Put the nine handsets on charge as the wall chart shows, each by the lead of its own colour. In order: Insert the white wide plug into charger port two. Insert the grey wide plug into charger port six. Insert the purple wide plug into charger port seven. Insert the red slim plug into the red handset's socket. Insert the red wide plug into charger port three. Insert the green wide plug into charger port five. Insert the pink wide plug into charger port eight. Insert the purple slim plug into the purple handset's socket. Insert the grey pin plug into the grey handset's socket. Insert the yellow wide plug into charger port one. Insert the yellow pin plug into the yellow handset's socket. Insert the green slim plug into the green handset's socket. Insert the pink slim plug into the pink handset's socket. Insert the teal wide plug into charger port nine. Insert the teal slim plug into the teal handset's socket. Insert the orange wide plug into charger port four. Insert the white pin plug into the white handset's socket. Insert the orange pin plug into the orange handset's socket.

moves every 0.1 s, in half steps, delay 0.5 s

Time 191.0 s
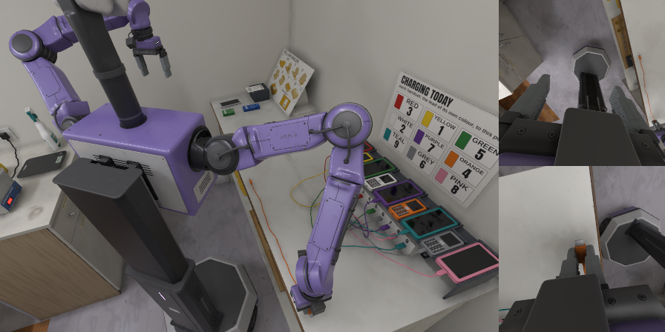C542 R524696313500600499405500469015e543577364 L401589482500600500595500469094e324550453

R572490609500450500500
R575496612500450500500
R576500610500450500500e462482575
R576500610500450500500e463490571
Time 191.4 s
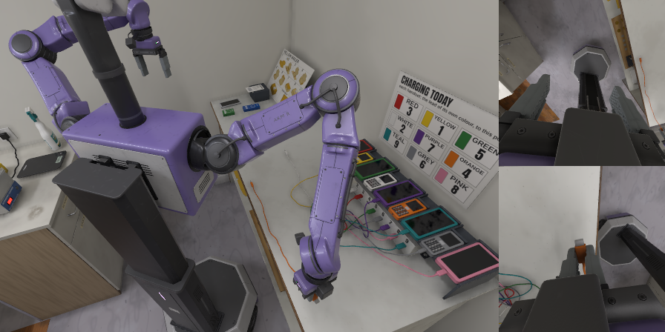C542 R527678317501600500413500451015e539565377 L401589482500600500595500469094e324550453

R578500612503450500500e466496565
R576500613503450500500e467498558
R576498613503450500500e470502555
R575500612501450499500e473506549
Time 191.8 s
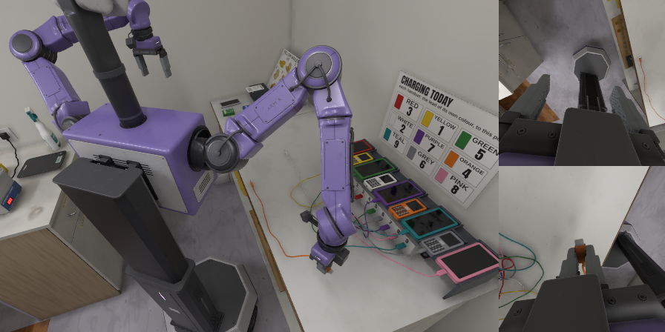C542 R538675334500600499431500428015e532558391 L401589483500600500595500469094e324550453

R575500612500450500500e476512549
R575500612500450500500e480516542
R575500612500450500500e486518537
R575500612501450499500e490522533
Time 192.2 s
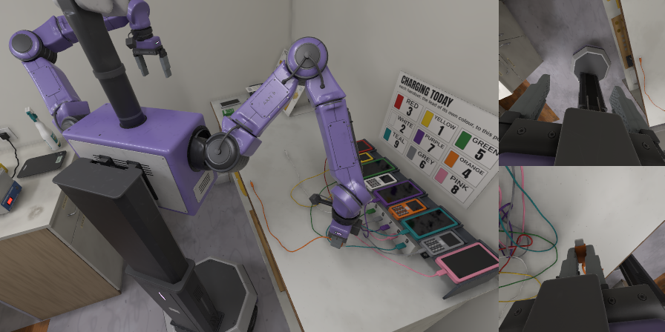C542 R551675353500600500455500411015e526557403 L401589482500600500595500469094e324550453

R576500610501450499500e496526530
R575502609501450499500e501532527
R569516598500454500500
R561536584501460499500
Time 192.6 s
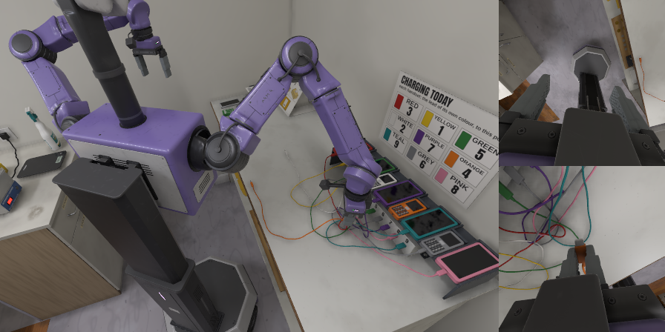C542 R564675371500600499482499402015e522559412 L401589482500600500595500469094e324550453

R544562555501472499500
R531582528
R521592510e538566496
R517590503e535570496
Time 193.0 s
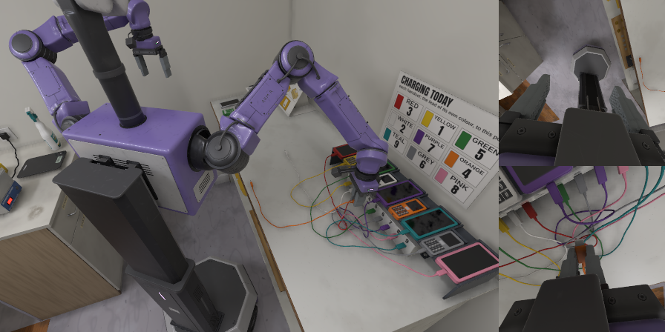C542 R577675390500600499512499401015e521564417 L401589482500600500595500469094e324550453

R511576503500500500500
R507556501
R503532500
R501514499
